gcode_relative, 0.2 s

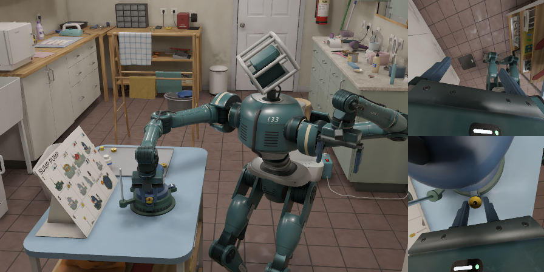R 562 -211 82, -16 -13 -98, -62 78 0, 33. L 331 402 319, 0 0 -100, 0 -100 0, 110. Base. Camera 1560 783 924, -74 -55 -39, -59 80 0

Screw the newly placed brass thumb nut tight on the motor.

T1 G91 G1 X-1.8 Y0.7 Z-0.3 A0.0 B-0.1 C25.0 S32.7
